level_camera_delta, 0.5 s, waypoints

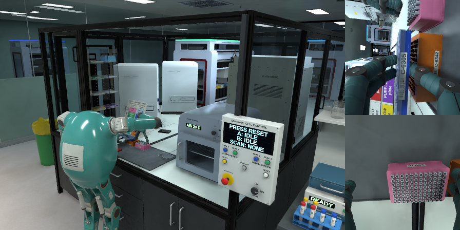R -274 845 2198, 0 100 1, -75 -1 66, 126, tips 0 -80 143, 12 79 144, -12 79 144. L -428 859 2292, 86 14 49, -10 99 -11, 11, tips 0 14 144, 12 -14 147, -12 -15 147. Base. Camera 938, 0 26 96, 100 -1 0

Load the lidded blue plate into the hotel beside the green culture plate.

R500500500t500499500i500500500m500500500 L485360528501438499489t500483492i500515493m500516493 B500500500
